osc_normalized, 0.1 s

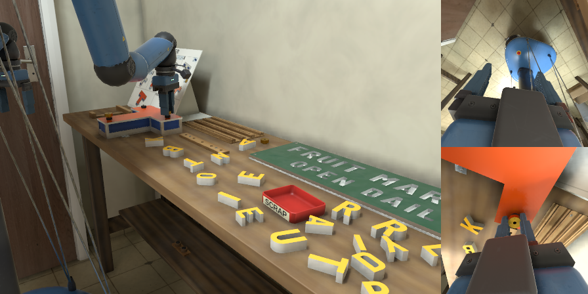R 510 -146 73, 0 1 -100, 100 2 0, 24. L 229 231 106, 0 0 -100, 10 -99 0, 92. Base. Camera -564 -828 360, 87 39 -32, 41 -91 -1

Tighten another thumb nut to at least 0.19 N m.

[0.000, 0.000, 0.000, 0.000, -0.001, -0.353, 0.57, 0.000, 0.000, 0.000, 0.000, 0.000, 0.000, -0.96, 0.000, 0.000, 0.000]
